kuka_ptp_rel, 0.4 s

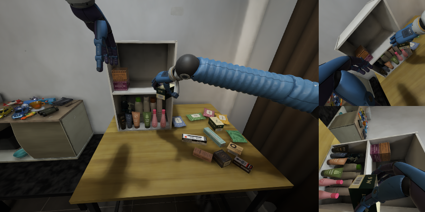R joints 107 44 -81 118 56 -63 15, 747 -78 350, 60 -16 -78, 49 85 20, 67, tips 14 -1 143, 23 82 142, 6 81 142, -11 82 138. L joints 130 44 -77 118 92 -101 73, 550 131 518, 0 0 -100, -100 0 0, 116, tips 15 27 139, 23 -111 142, 6 -111 142, -10 -112 137. Torso joints 253. Camera 147 -6 574, 89 -6 -46, -7 -100 1

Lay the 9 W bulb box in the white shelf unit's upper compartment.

R: PTP_REL {A1 0.66, A2 -6.65, A3 -0.15, A4 -11.50, A5 2.53, A6 3.35, A7 -6.03}
R: GRIP(52.6)
R: SET_thumb({thumb_x 0.4, thumb_y -1.2, thumb_z -1.0})
